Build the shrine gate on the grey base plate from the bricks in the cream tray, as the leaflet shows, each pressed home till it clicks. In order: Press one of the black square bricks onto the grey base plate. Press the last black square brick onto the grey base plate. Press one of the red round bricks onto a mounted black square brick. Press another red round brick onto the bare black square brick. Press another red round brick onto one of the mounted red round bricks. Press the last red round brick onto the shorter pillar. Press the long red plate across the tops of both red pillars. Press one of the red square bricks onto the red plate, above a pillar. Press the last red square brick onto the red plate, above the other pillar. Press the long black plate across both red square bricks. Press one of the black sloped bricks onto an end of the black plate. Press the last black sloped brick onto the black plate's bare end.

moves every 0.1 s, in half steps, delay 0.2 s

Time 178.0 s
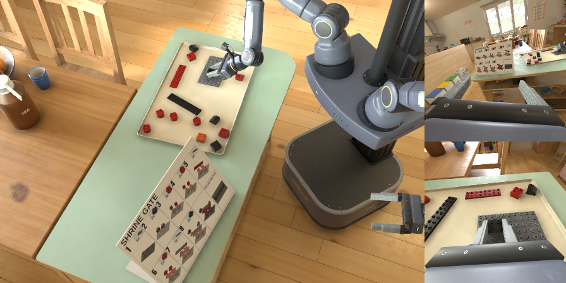C556 R474866585425560526533500594031e525784632 L594807394403516518523533592110e653740436

R502510500
R502518500498500498500
R502526500497500493500
R502532500
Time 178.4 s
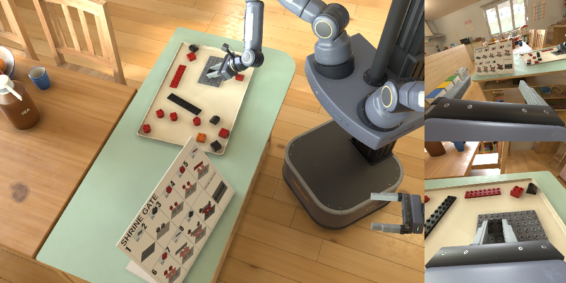C556 R474867585424560526533500594031e525785632 L594807394403516518523533592110e652740436

R502532500
hold
hold
R499508504499500496500
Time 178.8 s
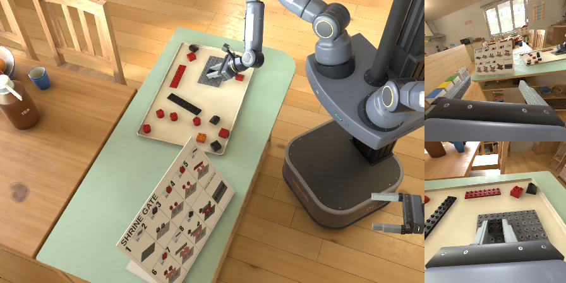C556 R474867585424559527533501594031e524786632 L594807394403516518523533592110e652740436

R500486502500500500500
R500484500
R500488498
R500496498500498502500
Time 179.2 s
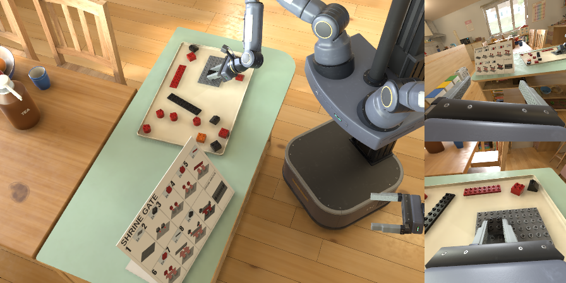C556 R474868585425561526533500594031e524786632 L594808394403516518523533592110e653741436

hold
R504506503500500500500
R503514505500500498500
R502520502499500496500
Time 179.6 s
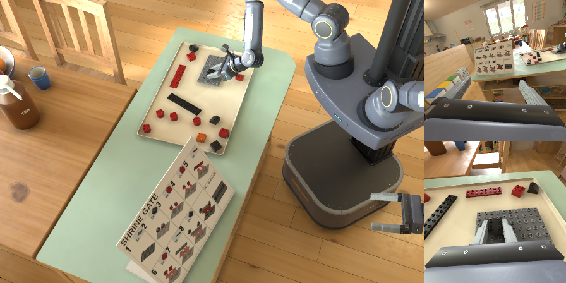C556 R474867584424560526532500595031e525785632 L594807394403516518523533592110e652740436

R502518500499500496500
R502516500
hold
hold
